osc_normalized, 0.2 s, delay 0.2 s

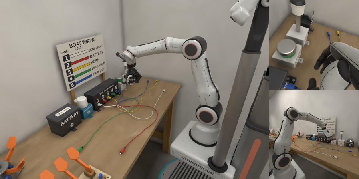R 687 -21 911, 26 30 -92, 6 -95 -29, 16, tips 24 40 155, 24 93 157, 9 62 105, -14 57 94, -30 55 84. Base. Camera -109 814 1459, 58 -67 -46, -77 -64 -3

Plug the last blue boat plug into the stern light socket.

[-0.027, -0.278, -0.001, -0.066, -0.025, -0.202, 0.77, 0.000, 0.000, 0.000, 0.000, 0.000, 0.000, 0.000, 0.000, 0.000, 0.000, 0.000, 0.000, 0.004, 0.000, 0.006, 0.000, 0.000, 0.000]
